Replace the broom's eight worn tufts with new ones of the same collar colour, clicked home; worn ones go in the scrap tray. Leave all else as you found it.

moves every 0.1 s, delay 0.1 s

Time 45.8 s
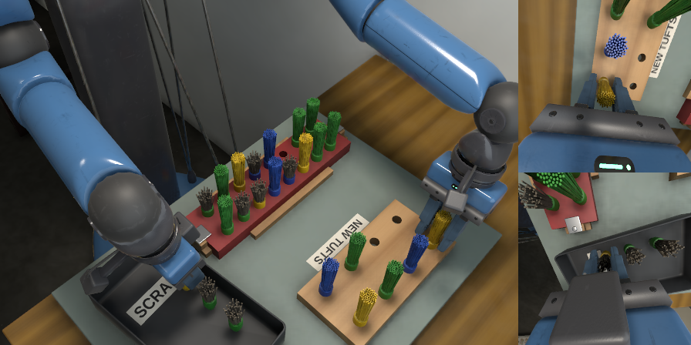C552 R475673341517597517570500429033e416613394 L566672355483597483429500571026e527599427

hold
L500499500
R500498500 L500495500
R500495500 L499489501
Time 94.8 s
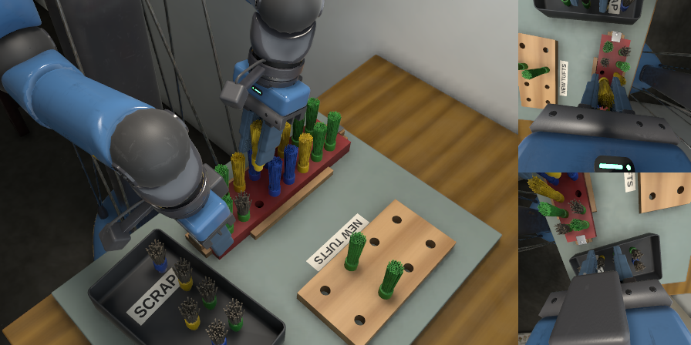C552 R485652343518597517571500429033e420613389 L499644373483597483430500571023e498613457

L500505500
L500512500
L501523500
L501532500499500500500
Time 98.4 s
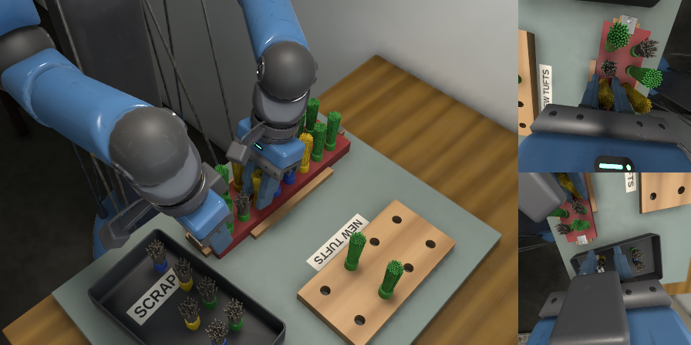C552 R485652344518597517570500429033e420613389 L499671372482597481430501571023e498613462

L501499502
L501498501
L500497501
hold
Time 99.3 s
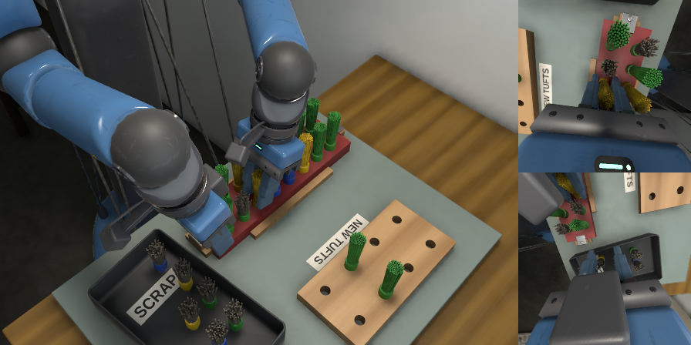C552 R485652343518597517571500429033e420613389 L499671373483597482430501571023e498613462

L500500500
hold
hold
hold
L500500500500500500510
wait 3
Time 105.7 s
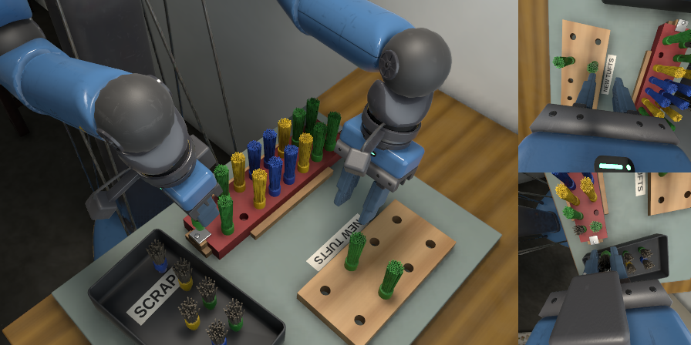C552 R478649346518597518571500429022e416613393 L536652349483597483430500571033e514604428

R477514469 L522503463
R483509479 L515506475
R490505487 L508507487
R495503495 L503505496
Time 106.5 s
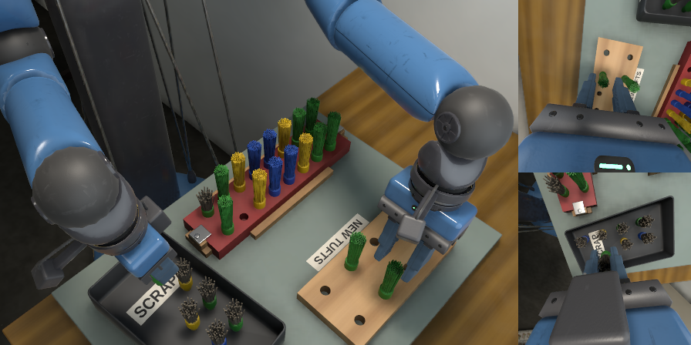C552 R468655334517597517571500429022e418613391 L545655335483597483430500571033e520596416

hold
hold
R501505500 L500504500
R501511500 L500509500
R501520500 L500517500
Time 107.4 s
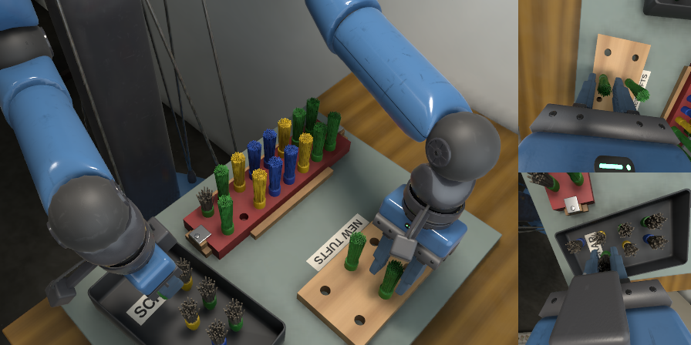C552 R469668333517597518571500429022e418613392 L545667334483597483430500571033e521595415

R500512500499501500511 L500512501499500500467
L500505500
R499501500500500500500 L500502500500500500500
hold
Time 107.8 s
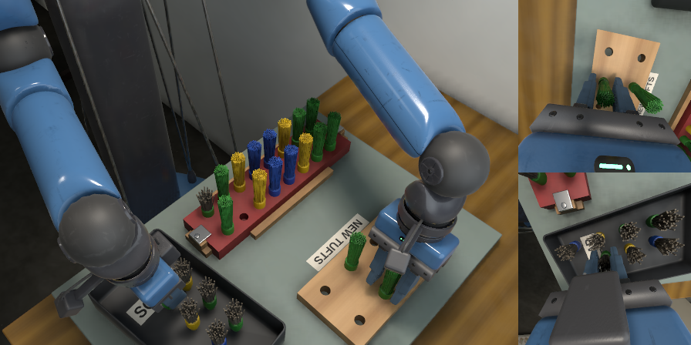C552 R469673333517597517570500429033e417613392 L545672334483597483430500571024e522594414

hold
hold
R501499500 L500499500
L500495500
R500498500 L500489500
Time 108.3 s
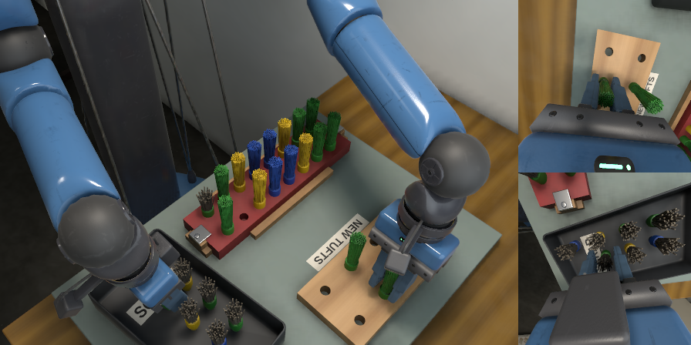C552 R469673333517597517570500429033e418613392 L545672334483597483430500571023e521594414

R499496500 L500481501
R499494500 L500472501
R500492501 L500462500
R500490501 L498455501
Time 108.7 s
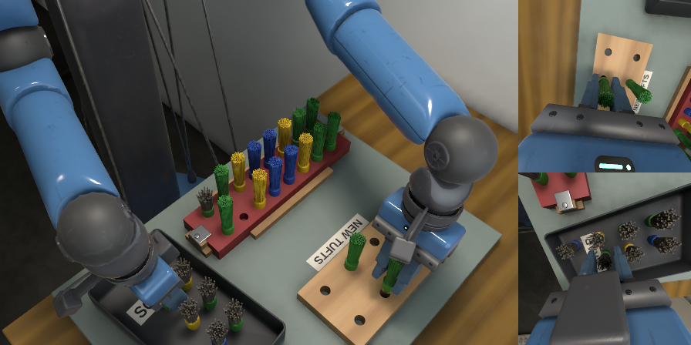C552 R469671333517597517570500429033e417613392 L545662335483597483430500571023e520596417

R500489500 L492458505
R500487500 L484466510
R500485500 L471479517
R500483501 L460491522
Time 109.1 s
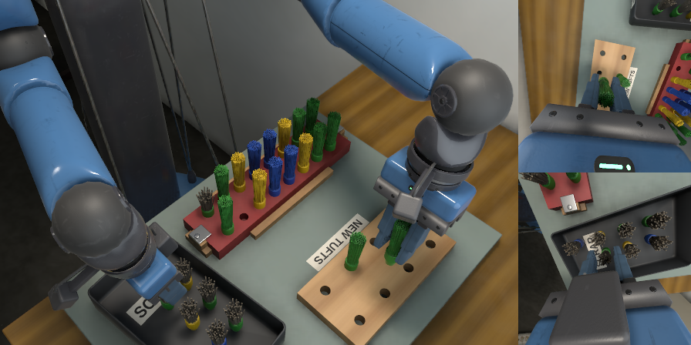C552 R469666333517597517570500429033e418613392 L540645338483597482429501571023e516600421

R500481502 L455498526
R500481503 L455500527
R501483505 L455501527
R502484506 L455501527
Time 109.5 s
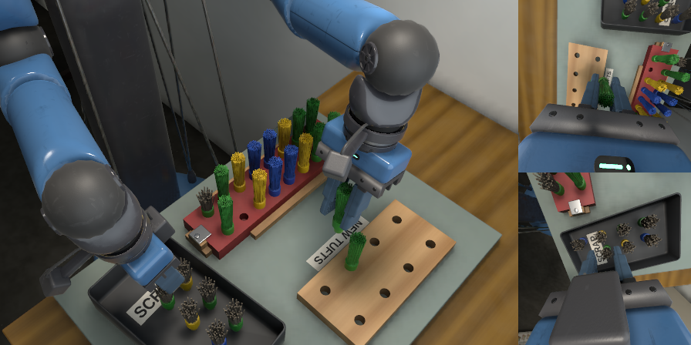C552 R469657334517597517570500429033e418613392 L519644351483597483429501571023e506608435

R503487508 L455500527
R503491509 L457500527
R503494510 L461500524
R502496509 L466500520
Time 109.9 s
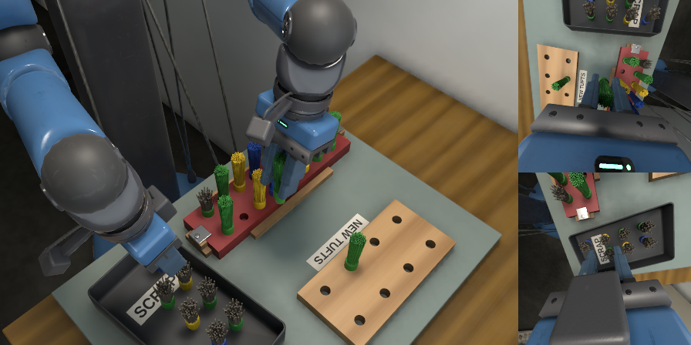C552 R470653338517597517570500429033e417613393 L500644362483597483429501571023e500612448

R502498507 L476500514
R502499505 L486501509
R502499504 L494501503
L498500501
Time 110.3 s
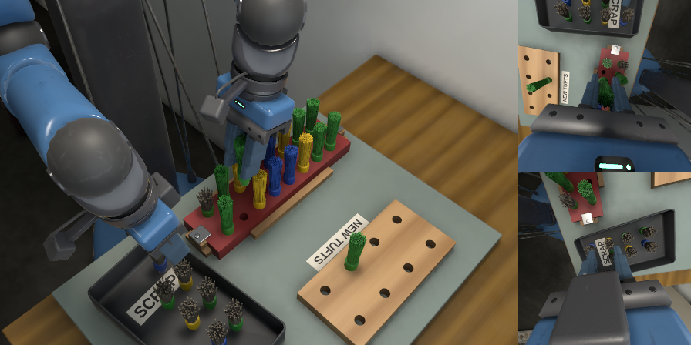C552 R471652341517597517570500429033e416613394 L493644367483597483430500571023e498612453

R500500501
hold
L500500500
hold
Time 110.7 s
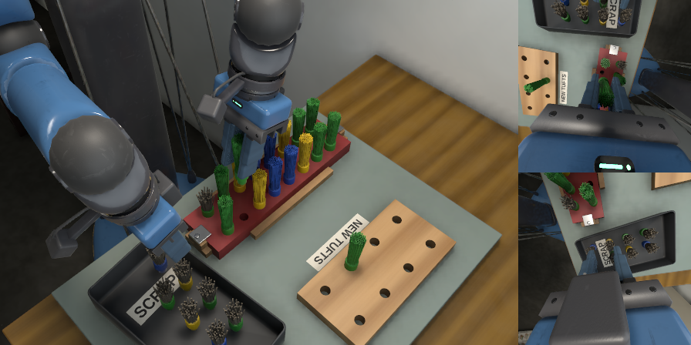C552 R471652341517597517570500429033e416613394 L493644367483597483430500571023e498612453

hold
L500505500
L500512500
L500523500
L500532500
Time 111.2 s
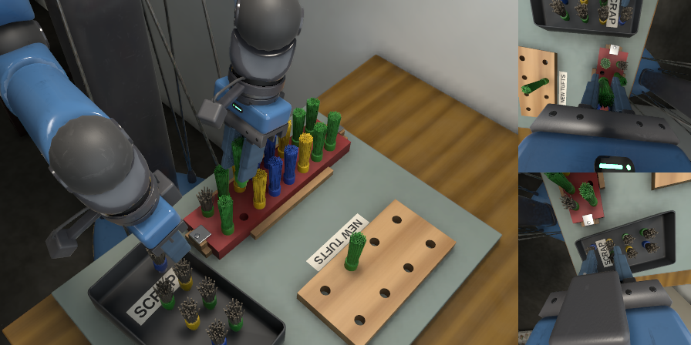C552 R471652341517597517570500429033e416613394 L493650367483597483430500571023e498613454

L500537501
L500536501
L500528500
L500519500
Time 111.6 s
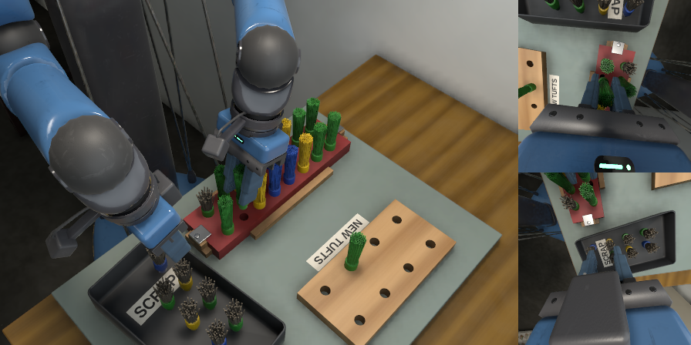C552 R471652341517597517570500429033e416613394 L493664367483597483430500571023e498613456

L500512500
L500508500
hold
L500501500
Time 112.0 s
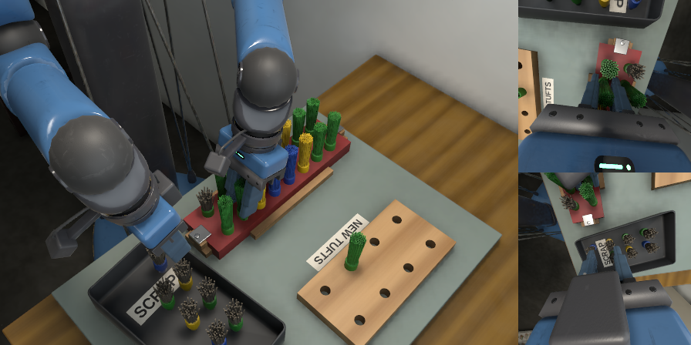C552 R471652341517597517570500429033e416613394 L493669367483597483430500571023e498613457

hold
hold
L500503500
L500508500
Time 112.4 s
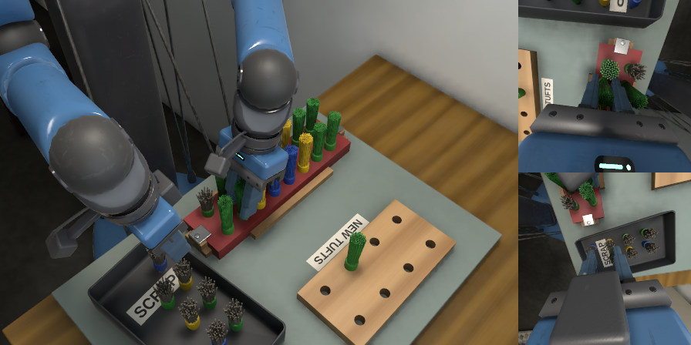C552 R471652341517597517570500429033e416613394 L493670367483597483430500571023e498613457

L500510500
L500511501
L500515501
L500519501
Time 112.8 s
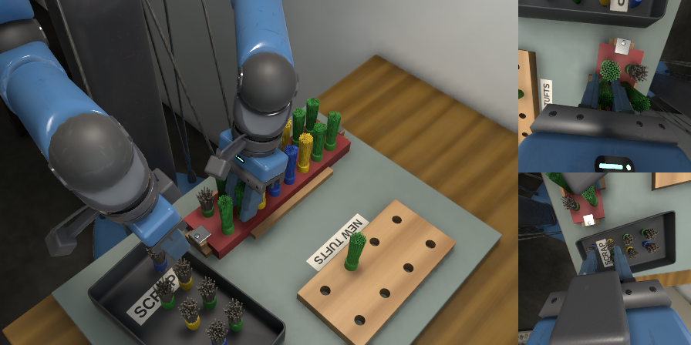C552 R471652342517597517570500429033e416613394 L493670366483597482430501571023e498613456

hold
hold
hold
hold
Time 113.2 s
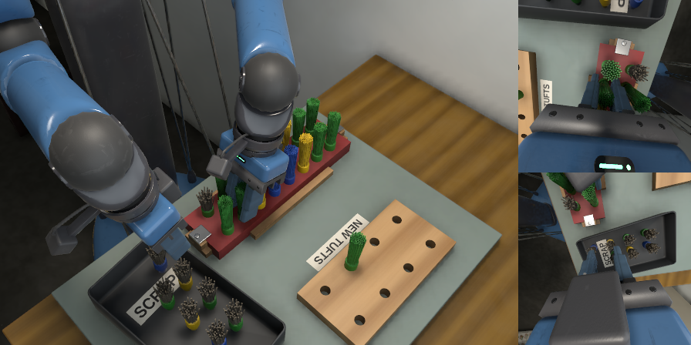C552 R471652342517597517570500429033e416613395 L493671366482596481430501571023e498613457

L500508502
L500500502
L500498501
hold
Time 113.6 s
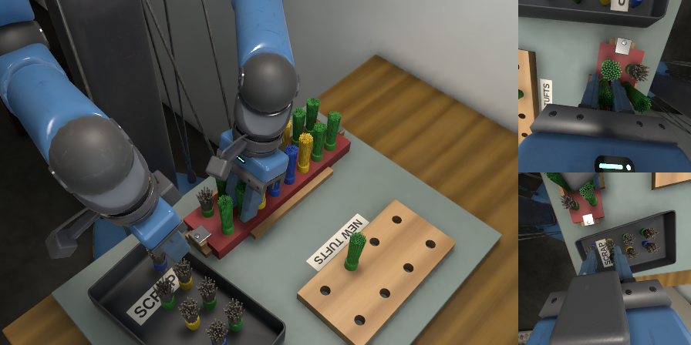C552 R471652341517597517570500429033e416613394 L493671367483597482430500571023e498613457

hold
hold
L500500500500500500500
hold
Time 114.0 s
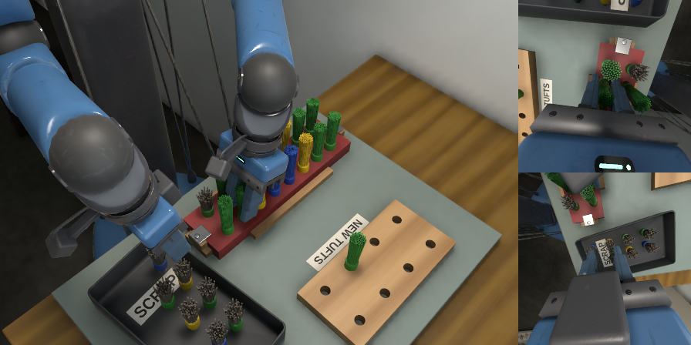C552 R471652341517597517570500429033e416613394 L493671367483597482430500571023e498613457

hold
hold
L500500501500500500510
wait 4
L500499500
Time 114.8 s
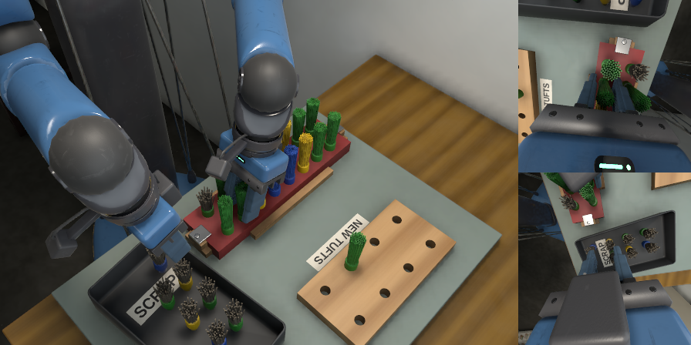C552 R471652341517597517570500429033e416613394 L493671367483597482430500571033e498613457

hold
L500495500
L500488500
R501500503 L499478500501500500500
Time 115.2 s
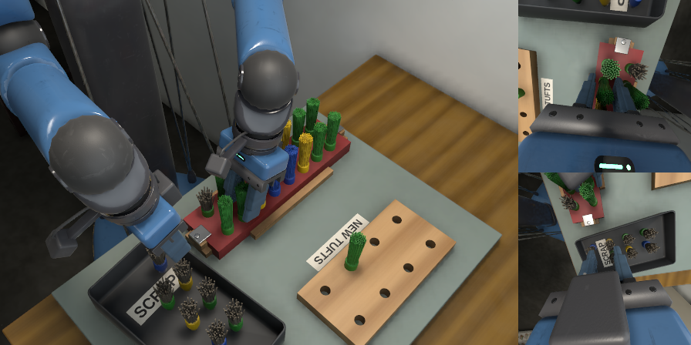C552 R471652341517597517570500429033e416613394 L493668367483597482430501571033e498613457

R502500507 L500469500
R504499514 L502466499
R506498521 L505469498
R509498529 L516477492
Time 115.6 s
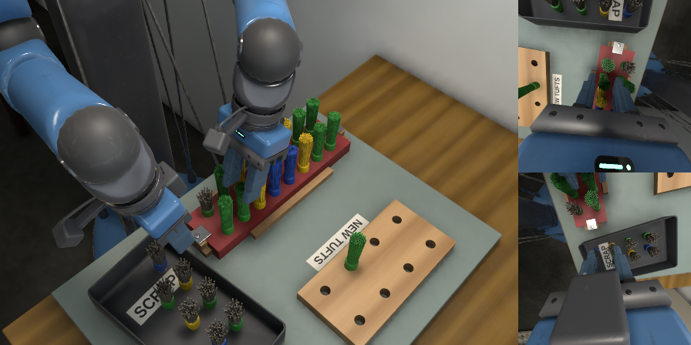C552 R473652347517597517570500429033e413613397 L494654366483597483430500571033e498613455

R511498535 L528486485
R512499538 L533495482
R512499538 L533502483
R511501533 L524506489
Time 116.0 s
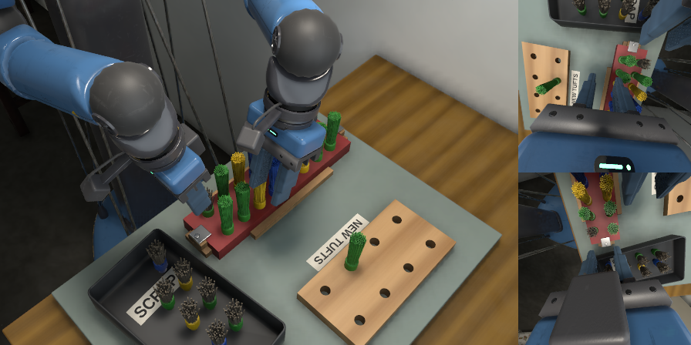C552 R478651363517597516570500429033e406612400 L507651359482597483430500571033e501611446

R509503527 L513508494
R505505519 L505505497
R502506510 L501502500
R501504503
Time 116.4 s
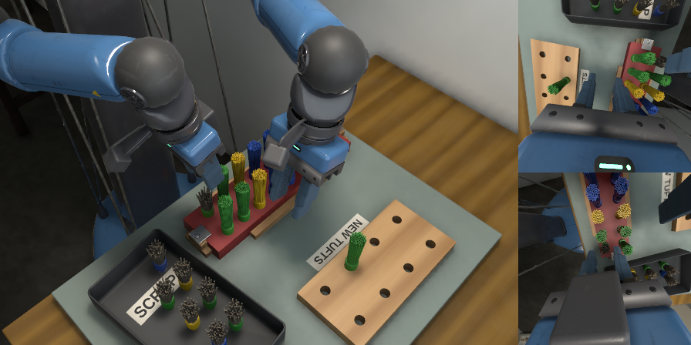C552 R481653371517597517570500429033e402611400 L511653358483597483430500571033e502611444

hold
hold
hold
hold
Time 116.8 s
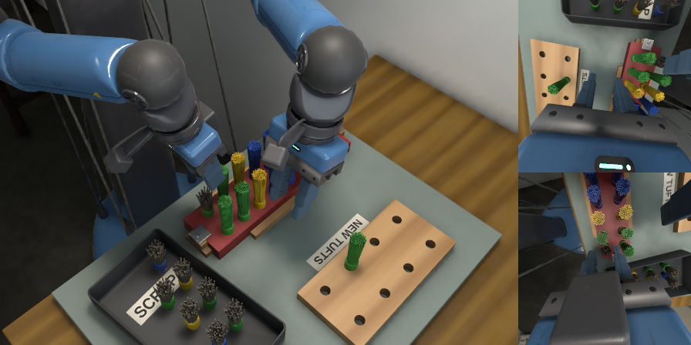C552 R481654371517597517570500429033e402611400 L511654358483597483430500571033e502611444

R500503500 L500504500
R500507500 L500509500
R500513500 L500518500
R500519500 L500527500
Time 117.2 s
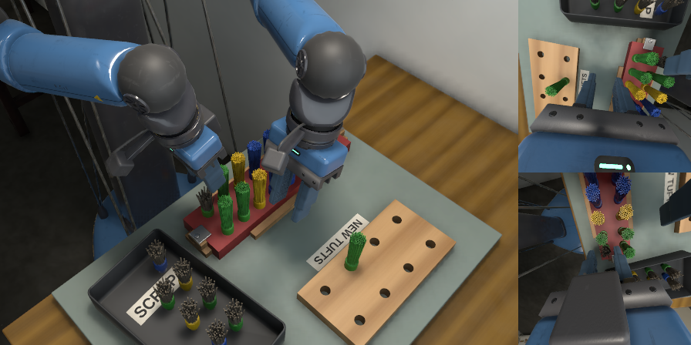C552 R481657371517597517570500429033e402611400 L511658358483597483430500571033e502611445

R500525500 L500535500
R500528500 L500539500
R500525500 L500536500
R500519500 L500530500
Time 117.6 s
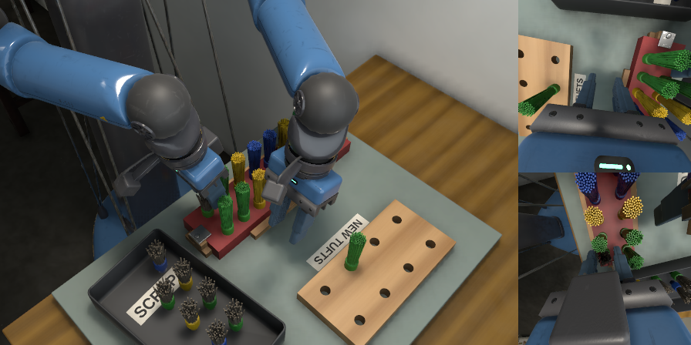C552 R481668371517597517570500429033e402611400 L511674357483597483430500571033e502611445

R499513500 L500521500
R500508500500500500467 L500513501
L500508501
R500500500 L500507500
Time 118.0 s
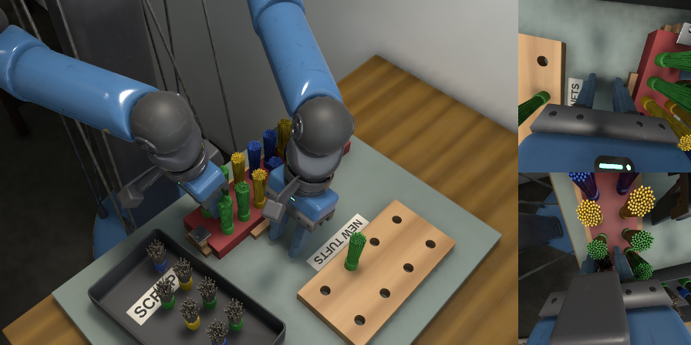C552 R481672371517597517570500429033e402611400 L511682358483597483430500571033e502611444

L500506500
L500506500
L499507500
L499509500
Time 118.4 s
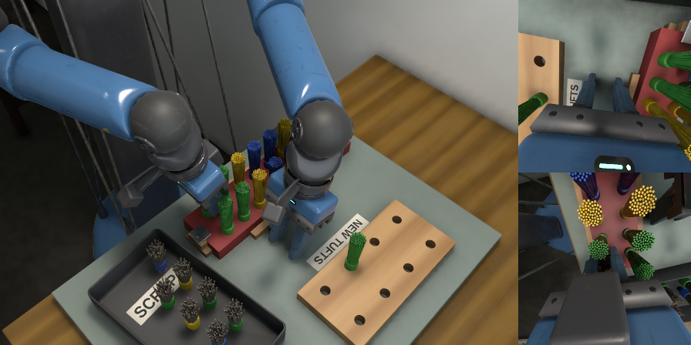C552 R481672371517597517570500429023e402611400 L511682357483597483430500571033e502611444

R501496499
R501493499
R501489499
R501483499
R501474499 L499506500
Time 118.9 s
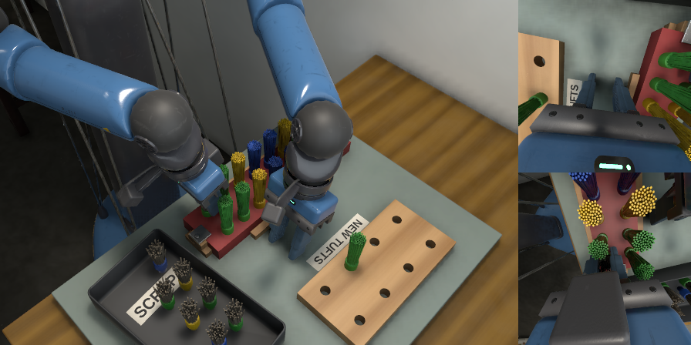C552 R481672371517597517570500429022e401611400 L511682357483597483430500571033e502611444

R499472499 L499502500
R500468499 L499494500
R500461498 L499482500
R496462495 L500467499
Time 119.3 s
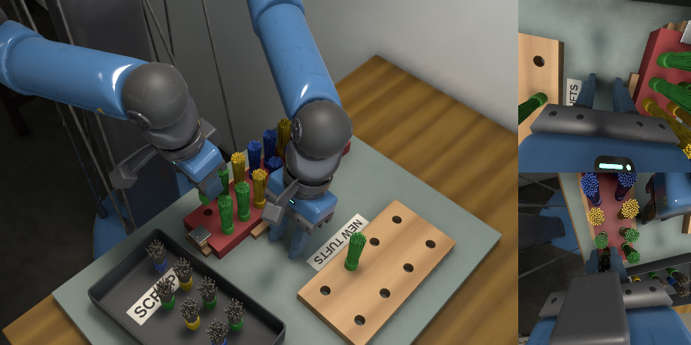C552 R481657371517597517570500429022e402611400 L510680357483597483430500571033e502611444

R492469490 L500458500
R488481485 L501453500
R485492480 L503453499
R483500475 L513463493
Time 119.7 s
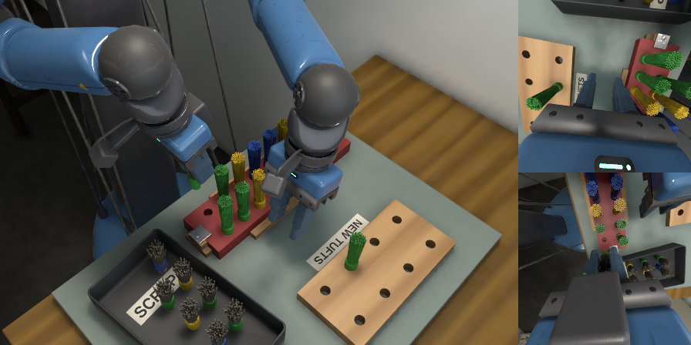C552 R476645365518597517570500429022e405612401 L511659357483597483430500571033e502611444

R480504471 L524475488
R477510467 L530487485
R475515464 L533496484
R476516466 L534501484
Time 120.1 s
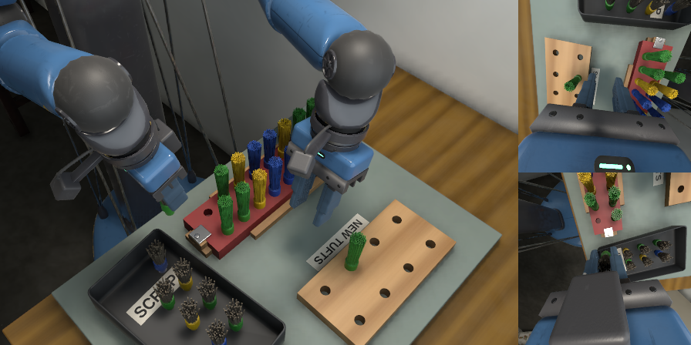C552 R467648353518597518570500429022e410612402 L521652352483597483430500571033e507608435

R480515472 L533504485
R486512480 L523506489
R492507488 L512507494
R496503495 L504505498
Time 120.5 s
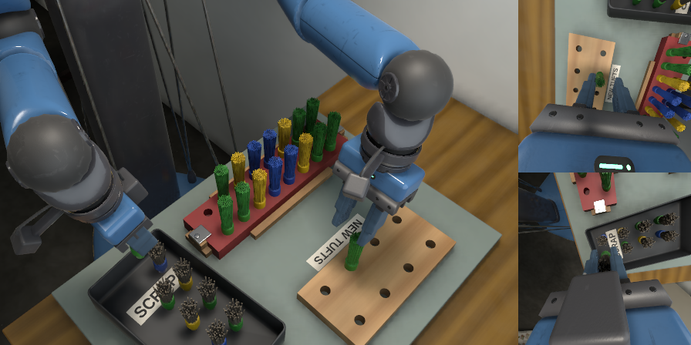C552 R460654342517597518570500429022e413613401 L533654346482597483430499571033e512605429

hold
hold
hold
R500500500 L500500500
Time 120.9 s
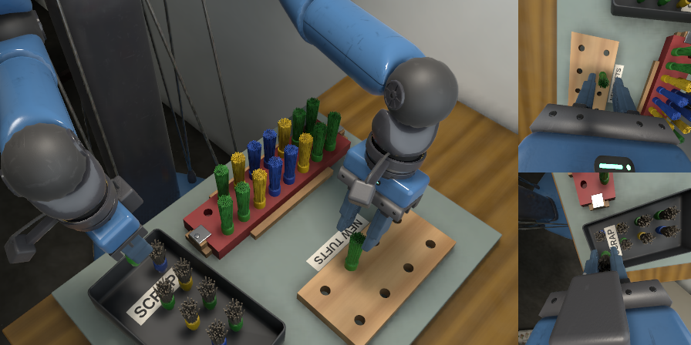C552 R459655341517597517570500429022e413613401 L534655346483597483430500571033e512605429

hold
hold
hold
R499504501 L500504500
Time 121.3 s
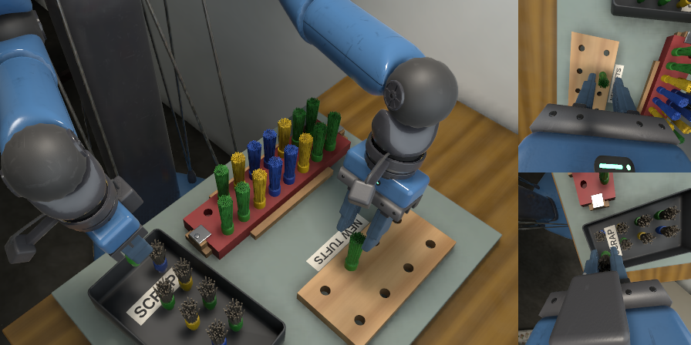C552 R459655341517597517570500429022e413613401 L534655346483597483430500571033e512605429

R499511501 L500509500
R500521500 L500517500
R500528499 L500525500
R500530500 L500528500
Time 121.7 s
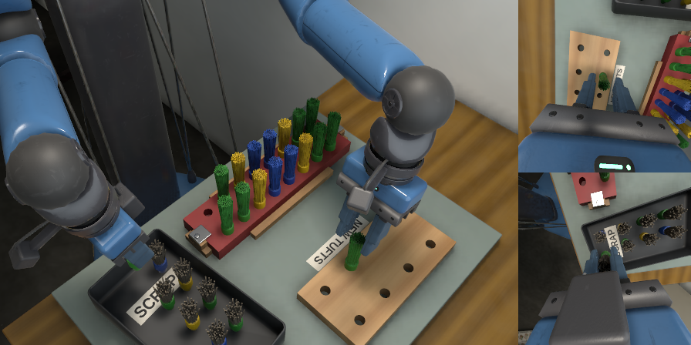C552 R459661341517597517570500429022e413612402 L534661346483597483430500571033e512605429

R500528500 L501527500
R500521500 L500520500
R500512500499500500511 L500512500500499500467
R500505500 L500505500
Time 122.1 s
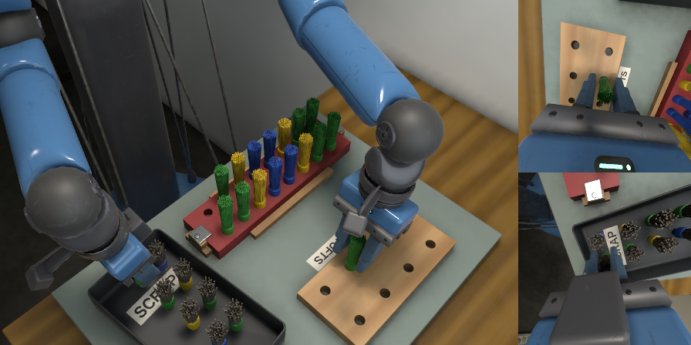C552 R459672341517597517570500429022e412612402 L534671346483597483430500571033e513604428

L500502501
hold
hold
hold
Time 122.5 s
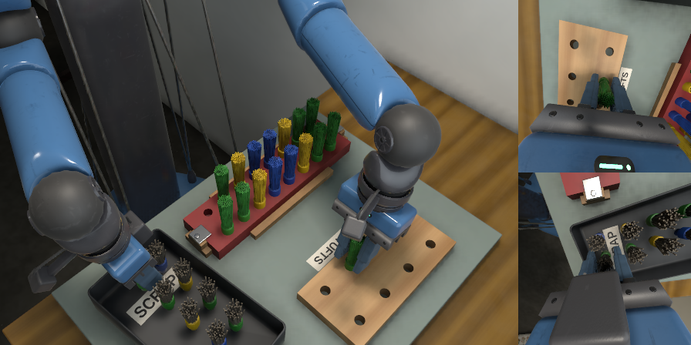C552 R459673341517597517570500429033e412612402 L534672346483597483429500571024e513604429

L500500500
L500496500
R500498500 L500490500
R500497500 L500481500
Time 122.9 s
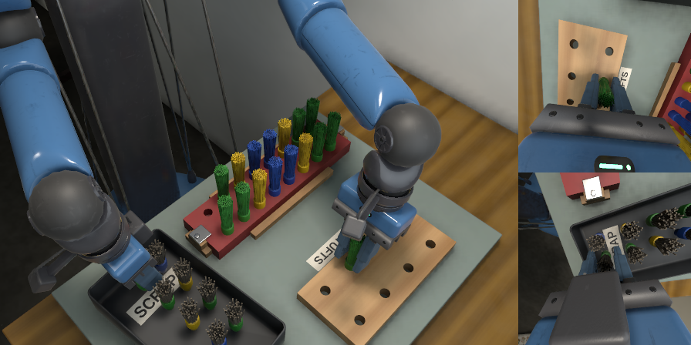C552 R459673341517597517570500429033e412612402 L534671346483597483429500570024e512605429

R499495500 L500472500
R499493500 L500462500
R500492501 L498455501
R500491501 L492457503
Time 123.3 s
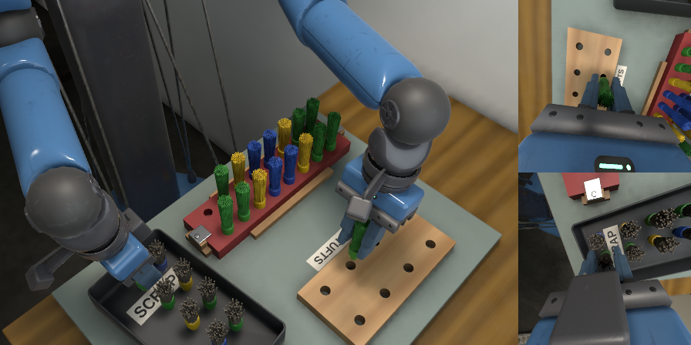C552 R459670341517597517570500429033e412612402 L534654346483597483429500570024e512605429

R500490500 L484465506500501500500
R500488500 L471479511
R500486500 L460491516
R500484500 L454497519
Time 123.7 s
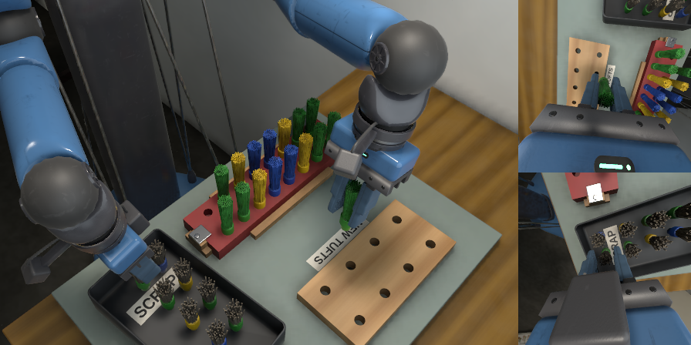C552 R459666341517597517570500429033e412612402 L524644350483597483429500571024e507608434

R500484500 L452499519
R500485500 L452500519
R500486500 L452501519
R500487500 L453501519
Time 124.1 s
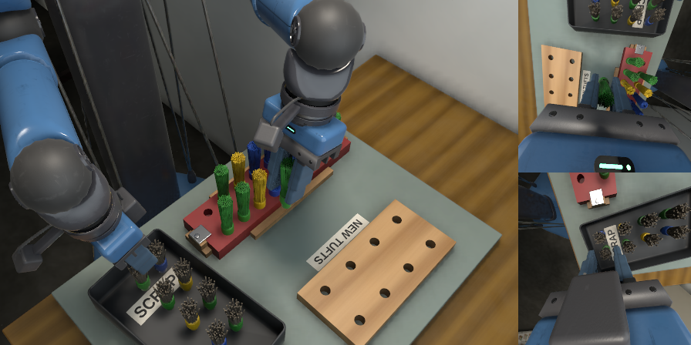C552 R459659341517597517570500429033e413612402 L503644358483597483429501571024e500611445

R500488500 L454500519
R500490501 L458500517
R500492500 L464500514
R500494500 L475500510
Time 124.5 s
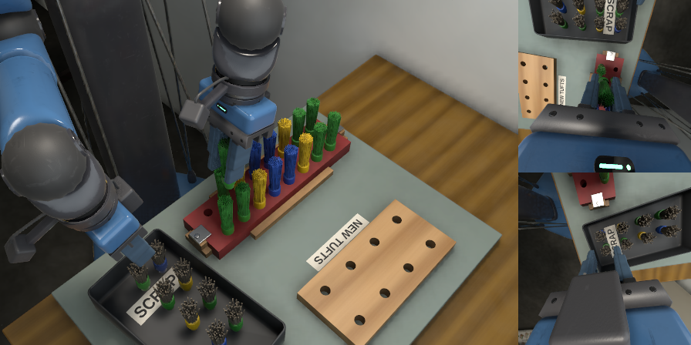C552 R459654341517597517570500429033e413613401 L484644366483597483430501571024e497612453

R500495500 L485500506
R500496500 L493500502
hold
hold
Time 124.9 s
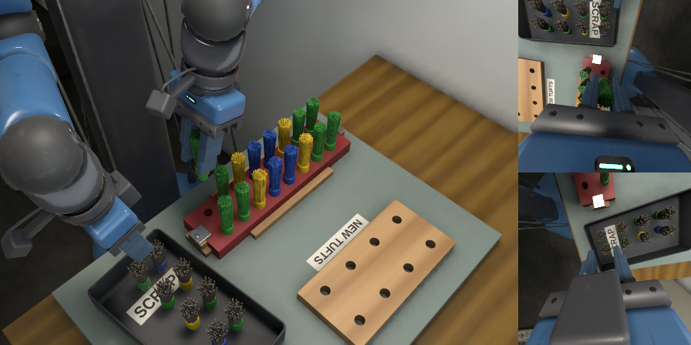C552 R459652341517597517570500429033e413613401 L478644369483597483430500571024e496613454

hold
hold
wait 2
L500505500
L501512501
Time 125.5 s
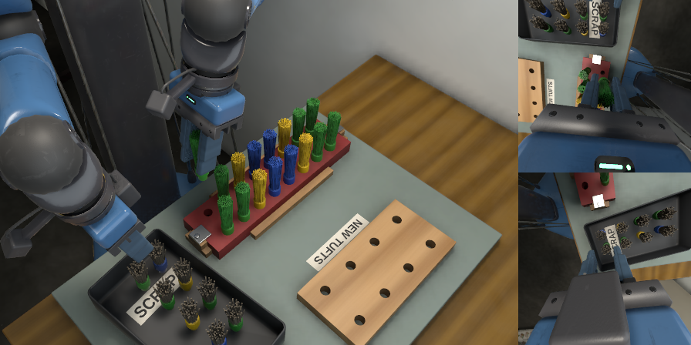C552 R459652341517597517570500429033e413613401 L478645369483597483430500571024e496613454

L501523501
L500532501
L500537500
L500536500
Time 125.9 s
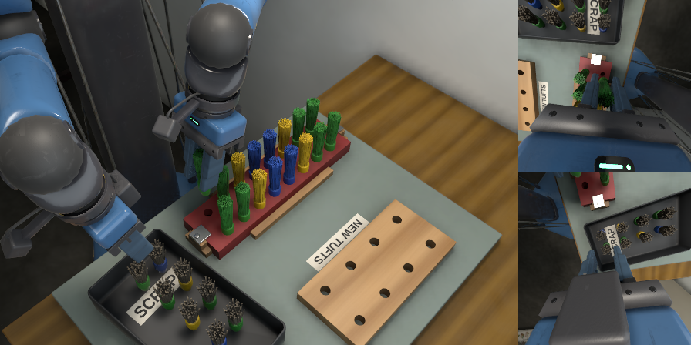C552 R459652341517597517570500429033e413613401 L479658369483597483430500571024e497613457

L500528500
L500518500
L500511500
L500508501
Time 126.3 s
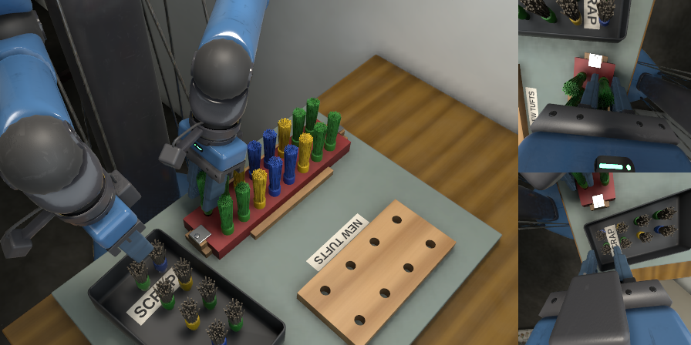C552 R459652341517597517570500429033e413613401 L479668369483597483430500571024e497613458

L500505501
L500501500
hold
hold
L500504500
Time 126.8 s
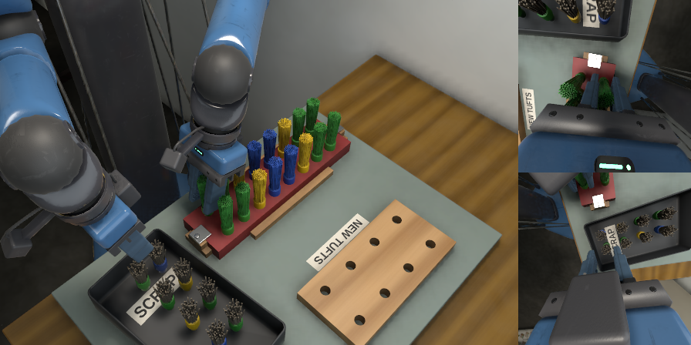C552 R459652341517597517570500429033e413613401 L479669369483597483430500571024e497613458

L500508500
L500509500
L500511500
L500515501
